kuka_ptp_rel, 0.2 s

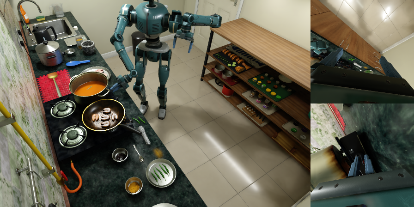R joints 81 -5 -133 54 -136 82 -129, 641 -138 917, 65 -64 -40, -13 42 -90, 15. L joints 146 77 -118 120 -75 92 -152, 386 329 1207, 30 -7 -95, 25 97 0, 110. Torso joints 467. Base. Camera 1683 493 1992, -67 -18 -72, -27 96 0

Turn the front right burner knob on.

R: PTP_REL {A1 -0.64, A2 0.50, A3 1.71, A4 -0.07, A5 -1.53, A6 0.86, A7 -8.32}
R: GRIP(12.2)
L: PTP_REL {A1 0.09, A2 -0.08, A3 0.08, A4 -0.04, A5 0.12, A6 0.11, A7 0.05}
SET_torso({t1 -0.8})
